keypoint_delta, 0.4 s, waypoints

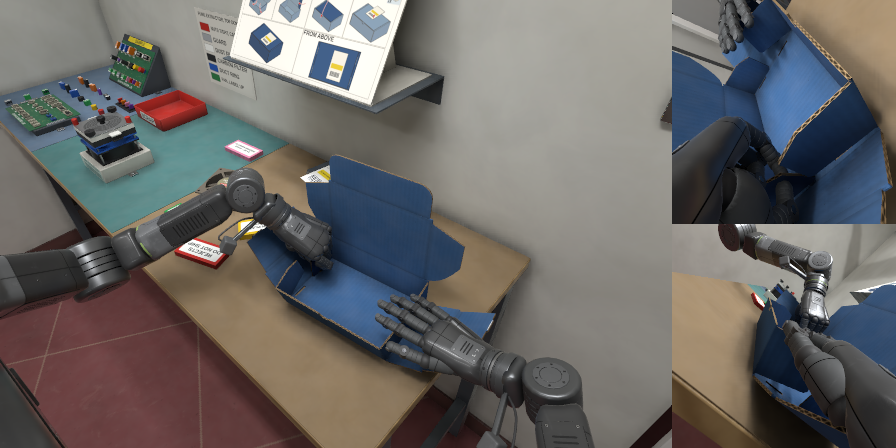R 117 631 397, -33 84 44, -67 -54 51, 29, tips 55 104 74, 26 142 99, 4 154 102, -17 144 98, -40 123 85. L -57 615 609, 22 92 32, -83 0 55, 0, tips 18 -38 105, 19 -52 107, 6 -45 62, -10 -42 56, -22 -41 51. Base. Camera 643, -2 64 77, 100 3 0

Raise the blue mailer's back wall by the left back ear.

R510517525490499493495505489t500500501i501502496m500500500r500500500l500499501 L500509501495501501502501496t504478484i505521482m500500501r500500500l500500500 B500500500
